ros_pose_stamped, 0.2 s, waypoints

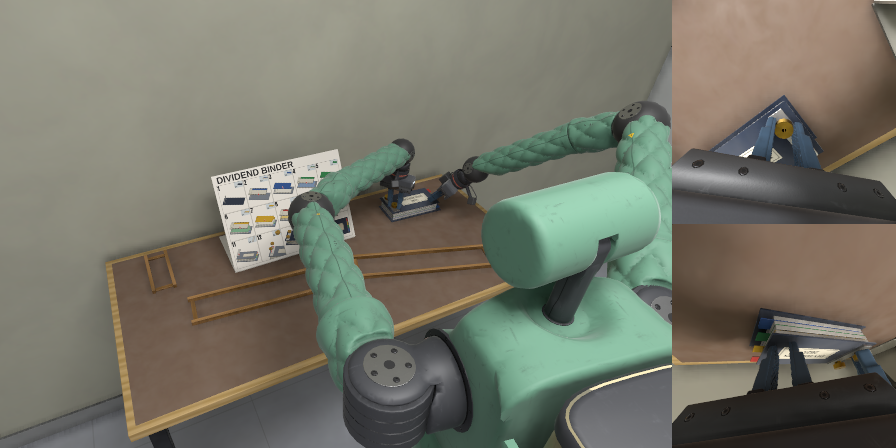R 956 -308 54, 48 39 -78, -63 77 0, 16. L 943 -153 60, 0 0 -100, 69 73 0, 23. Base. Camera -267 434 996, 75 -23 -61, -28 -96 2
right_pose: {position: {x: 0.9561, y: -0.3082, z: 0.0543}, orientation: {x: -0.317, y: 0.890, z: 0.111, w: 0.308}}
right_gripper: {position: 0.0160}
left_pose: {position: {x: 0.9434, y: -0.1526, z: 0.0596}, orientation: {x: -0.370, y: -0.929, z: 0.000, w: 0.002}}
left_gripper: {position: 0.0235}
base: {forward: 0.0000, left: 0.0000, turn_left: 0.000}

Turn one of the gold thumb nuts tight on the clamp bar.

right_pose: {position: {x: 0.9553, y: -0.3085, z: 0.0494}, orientation: {x: -0.319, y: 0.891, z: 0.110, w: 0.304}}
left_pose: {position: {x: 0.9436, y: -0.1529, z: 0.0590}, orientation: {x: -0.370, y: -0.929, z: -0.001, w: 0.002}}
left_gripper: {position: 0.0335}
base: {forward: 0.0000, left: 0.0001, turn_left: -0.001}
